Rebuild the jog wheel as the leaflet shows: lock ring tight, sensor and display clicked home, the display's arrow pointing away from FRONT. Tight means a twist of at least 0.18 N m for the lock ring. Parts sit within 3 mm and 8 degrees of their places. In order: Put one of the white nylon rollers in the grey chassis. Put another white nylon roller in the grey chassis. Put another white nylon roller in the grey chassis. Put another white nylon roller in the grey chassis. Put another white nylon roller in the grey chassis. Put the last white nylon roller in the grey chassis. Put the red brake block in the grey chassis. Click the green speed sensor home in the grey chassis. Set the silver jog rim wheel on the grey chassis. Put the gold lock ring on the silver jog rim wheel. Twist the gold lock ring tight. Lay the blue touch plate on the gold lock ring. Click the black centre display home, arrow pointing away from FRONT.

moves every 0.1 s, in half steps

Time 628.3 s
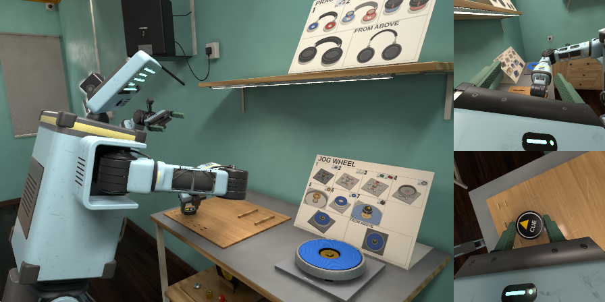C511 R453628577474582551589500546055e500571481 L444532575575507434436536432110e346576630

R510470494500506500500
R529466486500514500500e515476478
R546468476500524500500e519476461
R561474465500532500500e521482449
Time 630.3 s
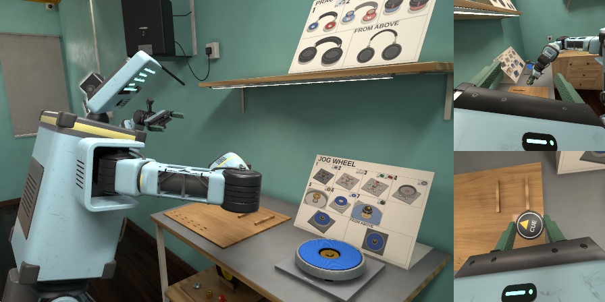C511 R516609526541582540570500429055e504560429 L444532575575507434436536432110e346576630

R562492436500538500500
R560496435500538500500
R560494435500538500500
R559496434500540500500
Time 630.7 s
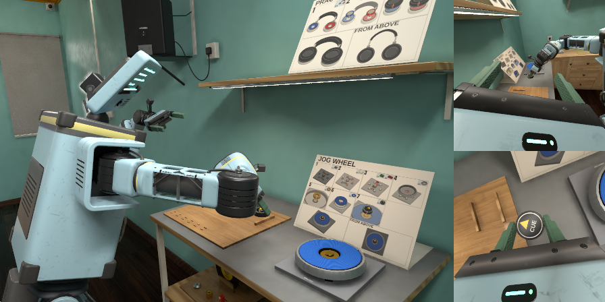C511 R529608512550582527547500412055e502559421 L444532575575507434436536432110e346576630

R556496433500540500500e490490475
R554498434499538498500e491490477
R556498433497538499500e491492477
R555500431498538501500
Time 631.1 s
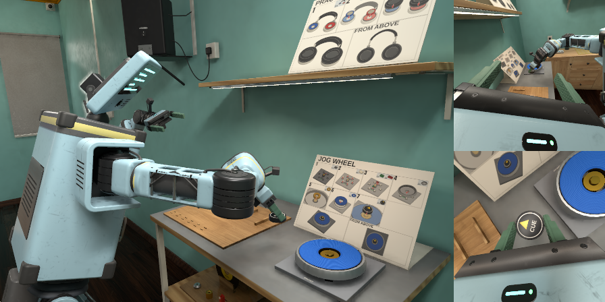C511 R541608497556582511520500402055e500557416 L444532575575507434436536432110e346576630

R554502429500538500500
R549506430500538500500
R549504430500538500500
R548506431500538500500
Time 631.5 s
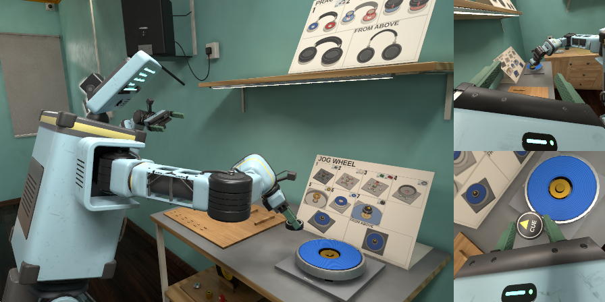C511 R551608482556583495492500400055e498557412 L444532575575507434436536432110e346576630

R546510427499538498500
R542514429499536498500
R537516432500536500500
R528516445500528500500
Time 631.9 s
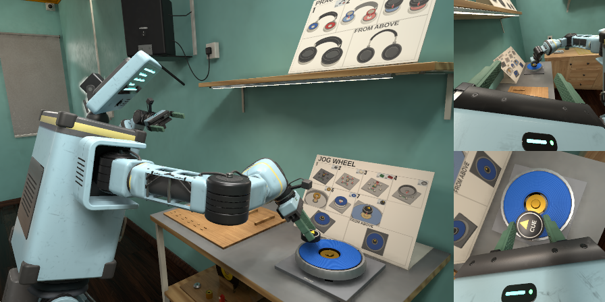C511 R560612467553583480465500406055e497558410 L444532575575507434436536432110e346576630

R519516461500520500500e499496498
R510512481
R503506494500504500500
R499506498
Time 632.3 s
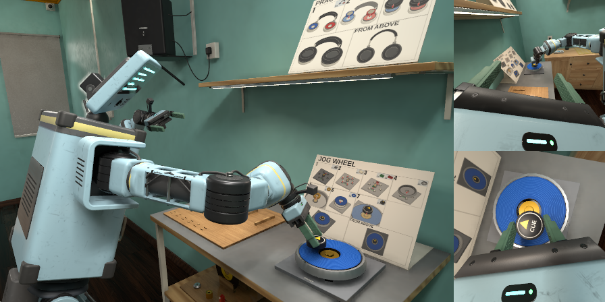C511 R562614463551583477459500409055e496557410 L444532575575507434436536432110e346576630

hold
hold
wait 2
R510504497
R520508491
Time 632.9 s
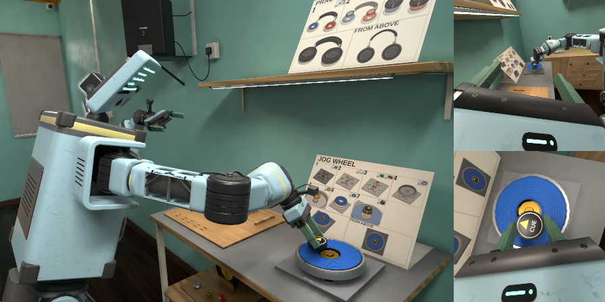C511 R563615463551583477459500409055e496558410 L444532575575507434436536432110e346576630

R531512486
R537514483
R530516487
R521518492
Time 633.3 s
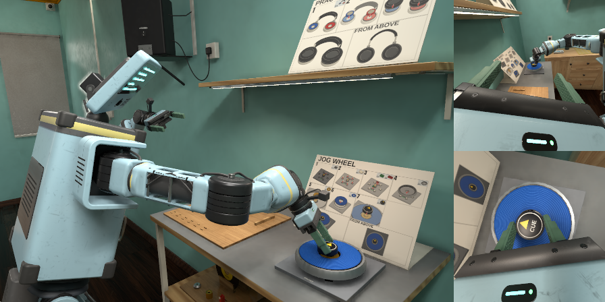C511 R570618460551583477459500409055e497559411 L444532575575507434436536432110e346576630

R511520496
R503520498
R498522501
R498530501
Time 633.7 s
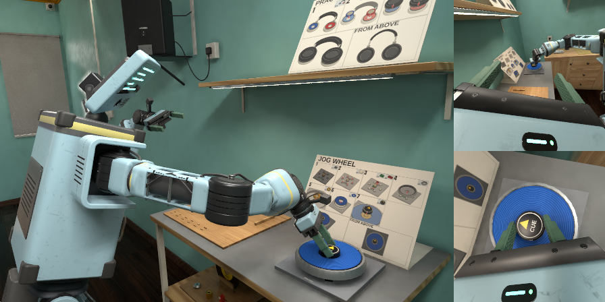C511 R571620459553582477459500409055e497560412 L443532575575507434436536432110e346576630

R498536501
R498538501
R500536500
R500528500
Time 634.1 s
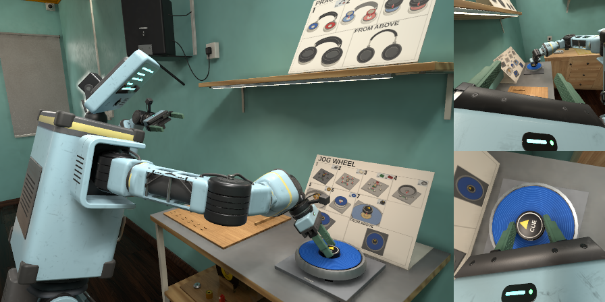C511 R570620459554581476459500409056e497560412 L443532575575507434436536432110e345576630

R500518500
R498506501
R498500501
R499496503
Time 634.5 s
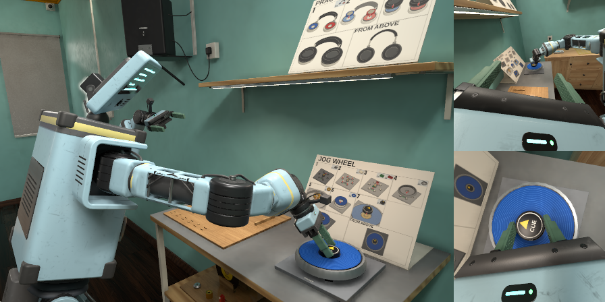C511 R570620459552582476459500409055e497560412 L444532575575507434436536432110e346576630

R499494503
hold
hold
R498494501500500500512
hold
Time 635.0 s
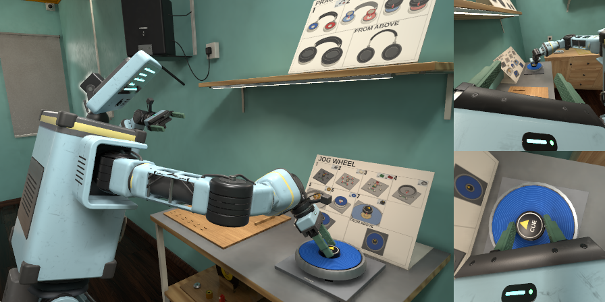C511 R571619459552582477459500409064e497560412 L444531575575507434436536432110e346576630

hold
hold
R502500499
R502494499
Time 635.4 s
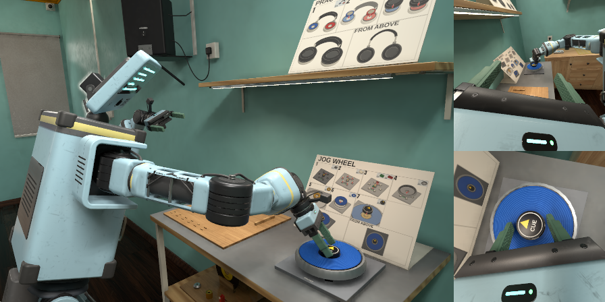C511 R570619459552582477459500409067e497559412 L444532575575507434436536432110e346576630

R497484499
R492472498
R482460497500500500540
R467450498500500500540
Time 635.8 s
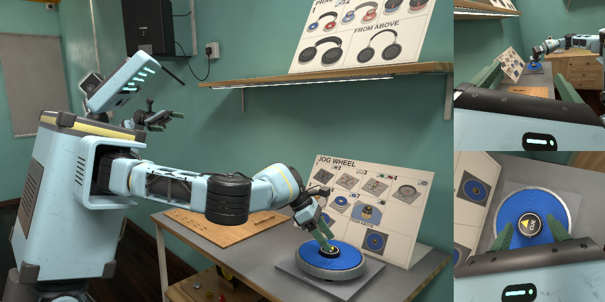C511 R569613459552582477459500409076e496558410 L444532575575507434436536432110e346576630

R451444496500500500534
R440440496
R436440493
R437440495
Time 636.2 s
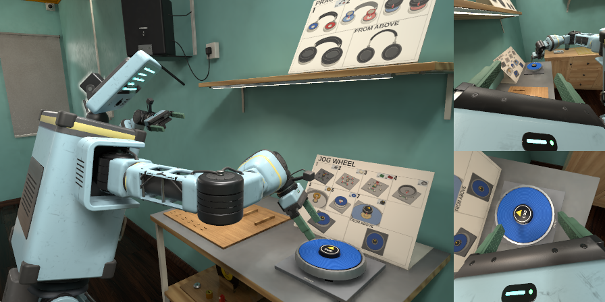C511 R556600458552582477459500409110e492554403 L444532575574507434436536432110e346576630

R449452495
R464466498
R480482498
R493494500
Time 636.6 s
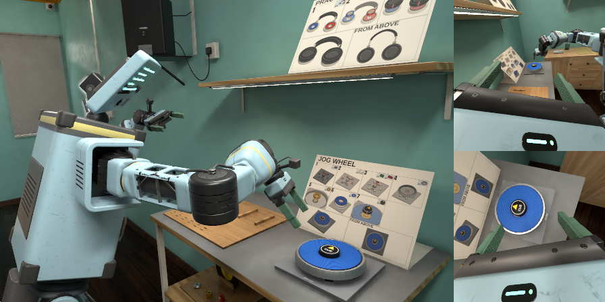C511 R548592458552582477459500409110e490552400 L444532575575507434436536432110e346576630

hold
hold
hold
hold
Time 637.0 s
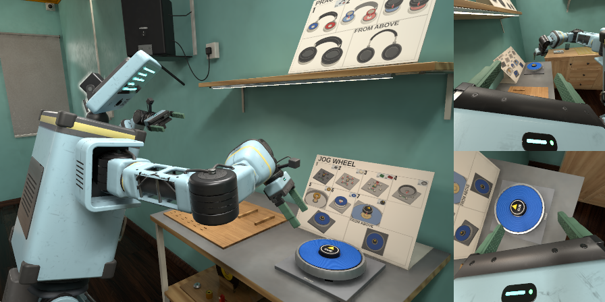C511 R548592458552582477459500409110e490552400 L444532575575507434436536432110e346576630

hold
hold
hold
hold
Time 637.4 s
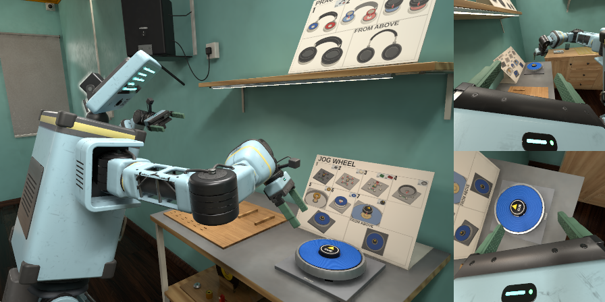C511 R548592458552583477459500409110e490552400 L444532575575507434436536432110e346576630

done
